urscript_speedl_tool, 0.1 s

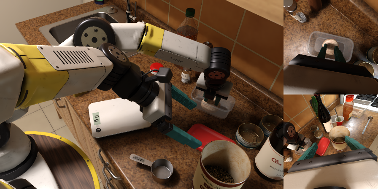R 126 485 376, 76 65 -4, -6 1 -100, 110. L 268 682 639, 19 93 33, 86 0 -51, 29. Camera 734, 0 71 70, 100 0 0

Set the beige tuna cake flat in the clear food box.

speedl(in_tool([0.000, 0.000, 0.000, 0.00, 0.00, 0.00]), a=5) # right
rq_move(0) # right
speedl(in_tool([-0.023, 0.001, 0.040, 0.00, 0.00, 0.00]), a=5) # left
rq_move(218) # left
